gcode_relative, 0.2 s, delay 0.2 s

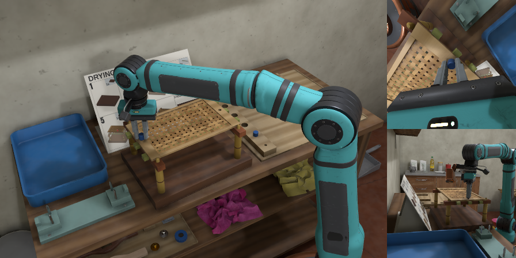R 598 387 200, 0 1 -100, 52 86 1, 18. Base. Camera -347 675 975, 70 -35 -62, -48 -88 -4

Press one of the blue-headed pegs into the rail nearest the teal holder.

G91 G1 X0.4 Y-0.7 Z-3.3 A0.0 B0.0 C0.0 S0.2
